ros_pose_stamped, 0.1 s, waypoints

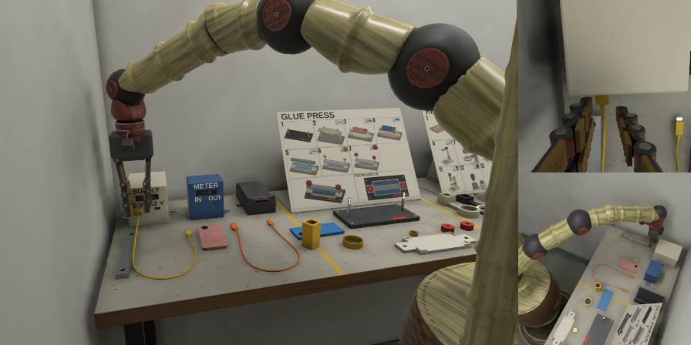R 653 503 913, 2 0 -100, -9 -100 0, 27. Camera -235 524 1235, 90 -34 -28, -35 -94 0
pose: {position: {x: 0.6532, y: 0.5028, z: 0.9130}, orientation: {x: -0.999, y: 0.046, z: -0.012, w: 0.001}}
gripper: {position: 0.0270}

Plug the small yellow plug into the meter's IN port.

pose: {position: {x: 0.6275, y: 0.4912, z: 0.9330}, orientation: {x: -0.997, y: 0.046, z: -0.051, w: 0.035}}
gripper: {position: 0.0360}
